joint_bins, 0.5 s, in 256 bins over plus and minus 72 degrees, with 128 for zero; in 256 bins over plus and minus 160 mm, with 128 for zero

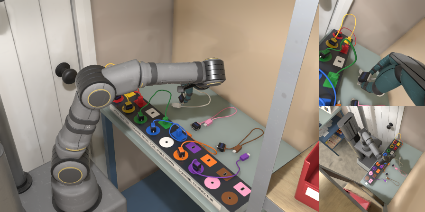R joints 30 13 10 87 41 84 -90, 456 -24 1005, -5 13 -99, 41 91 10, 10, tips 13 24 104, 12 56 105, 6 38 53. Torso joints 432. Base. Camera -251 -778 1838, 48 59 -65, 78 -62 1

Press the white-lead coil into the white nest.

137 93 119 167 135 116 82 0 128 128 128 128 128 128 128 128 128 128 128 128 128
